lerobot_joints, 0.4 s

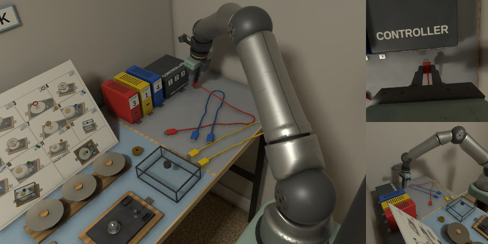R joints 36 49 1 71 9 51 -41, 614 -372 52, 23 0 -97, 0 -100 0, 20. Torso joints 438. Base. Camera -43 452 725, 51 -58 -64, -78 -63 -5
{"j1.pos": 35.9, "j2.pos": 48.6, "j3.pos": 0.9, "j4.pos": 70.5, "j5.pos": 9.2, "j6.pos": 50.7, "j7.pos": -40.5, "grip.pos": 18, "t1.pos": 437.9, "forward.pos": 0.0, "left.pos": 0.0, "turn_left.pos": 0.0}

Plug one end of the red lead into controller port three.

{"j1.pos": 35.0, "j2.pos": 50.7, "j3.pos": 0.7, "j4.pos": 66.4, "j5.pos": 8.9, "j6.pos": 52.6, "j7.pos": -39.4, "grip.pos": 0, "t1.pos": 437.9, "forward.pos": 0.0, "left.pos": 0.0, "turn_left.pos": 0.0}
